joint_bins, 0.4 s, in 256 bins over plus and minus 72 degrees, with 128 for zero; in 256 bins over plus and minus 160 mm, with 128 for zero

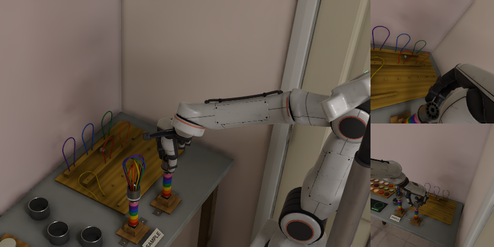R joints -9 -15 130 -56 58 62, 495 -28 179, -2 0 -100, 69 -72 -1, 41, tips 21 36 176, 34 97 178, 9 98 178, -14 57 94, -31 55 85. Torso joints 510. Base. Camera -148 1135 1395, 36 -69 -63, -86 -50 6

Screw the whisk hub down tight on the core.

142 120 134 162 99 74 76 128 128 128 128 128 128 128 128 128 128 128 128 128 128 128 128 128 128 128
